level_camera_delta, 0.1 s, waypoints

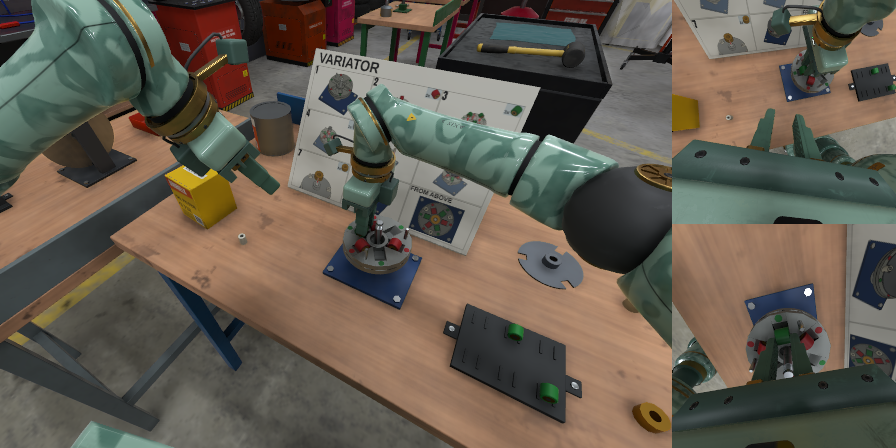R 55 401 391, -1 100 -1, 49 1 87, 19. L -102 250 335, 40 86 31, 60 1 -80, 27. Base. Camera 519, 0 72 70, 100 0 0

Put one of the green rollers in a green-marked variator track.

R500500500501500501497 L500500501500500499500 B500500500
